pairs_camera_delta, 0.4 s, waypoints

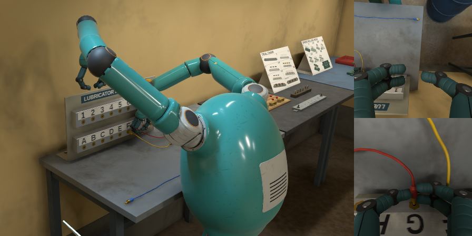R -181 69 2028, -22 85 48, -63 26 -74, 6, tips 0 -10 129, 12 13 128, -12 12 131. L -314 -108 1554, 5 96 27, -66 23 -72, 24, tips 0 22 129, 12 -20 130, -12 -20 130. Base. Camera 861, 5 -93 -36

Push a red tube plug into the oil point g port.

R: position x=-8 y=-3 z=+7 rotation rx=+0.1 ry=+0.1 rz=+0.1 grip=-6 thumb thumb_x=+0 thumb_y=+12 thumb_z=-9 index index_x=+0 index_y=-11 index_z=-8 middle middle_x=+0 middle_y=-9 middle_z=-4 | L: position x=+0 y=+0 z=+0 grip=-1 thumb thumb_x=+0 thumb_y=+0 thumb_z=+0 index index_x=+0 index_y=+0 index_z=+0 middle middle_x=+0 middle_y=+1 middle_z=+0 | base forward=+0 left=+0 turn_left=+0.0
